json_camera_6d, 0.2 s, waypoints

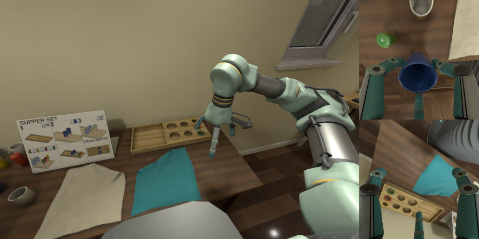R 129 68 463, 0 79 61, -97 15 -19, 142, tips 0 -82 147, 71 41 147, -71 41 147. L -657 330 342, 0 79 61, 78 -38 49, 62, tips 0 37 146, 36 -20 146, -34 -20 146. Base. Head -14 38. Camera 614, 0 -79 -61
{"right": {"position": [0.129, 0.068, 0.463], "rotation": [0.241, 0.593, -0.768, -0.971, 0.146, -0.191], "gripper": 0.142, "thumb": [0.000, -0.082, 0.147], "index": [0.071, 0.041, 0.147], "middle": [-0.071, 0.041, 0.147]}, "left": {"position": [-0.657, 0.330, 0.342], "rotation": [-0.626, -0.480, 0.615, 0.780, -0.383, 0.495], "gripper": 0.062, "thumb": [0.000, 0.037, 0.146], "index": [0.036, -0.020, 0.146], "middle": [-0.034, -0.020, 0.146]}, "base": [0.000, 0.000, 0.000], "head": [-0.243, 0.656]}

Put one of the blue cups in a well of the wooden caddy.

{"right": {"position": [0.129, 0.068, 0.463], "rotation": [0.241, 0.594, -0.768, -0.971, 0.145, -0.192], "gripper": 0.142, "thumb": [0.000, -0.082, 0.147], "index": [0.071, 0.041, 0.147], "middle": [-0.071, 0.041, 0.147]}, "left": {"position": [-0.656, 0.292, 0.313], "rotation": [-0.626, -0.480, 0.615, 0.780, -0.382, 0.495], "gripper": 0.048, "thumb": [0.000, 0.016, 0.139], "index": [0.007, -0.004, 0.135], "middle": [-0.006, -0.004, 0.135]}, "base": [0.000, 0.000, 0.000], "head": [-0.243, 0.656]}
